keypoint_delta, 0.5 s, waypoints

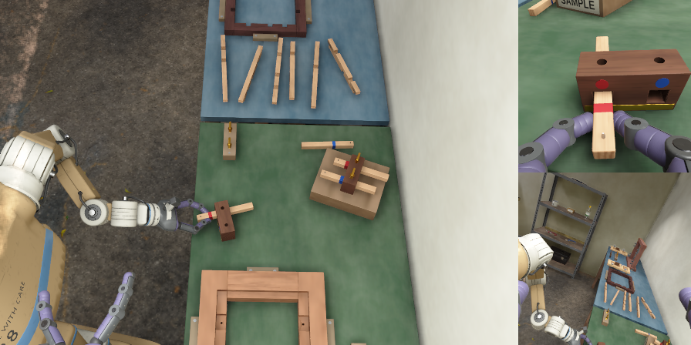R -240 869 312, -5 10 99, 94 -34 8, 126, tips 0 -74 146, 0 74 147. L -107 1469 746, 85 48 22, 25 0 -97, 10, tips 0 13 146, 0 -14 146. Base. Camera 1495, 3 85 52, 100 -3 0

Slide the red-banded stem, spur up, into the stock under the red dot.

R500500500500500500500500500 L509501505498499508503499488t500479490i500536478 B500500500
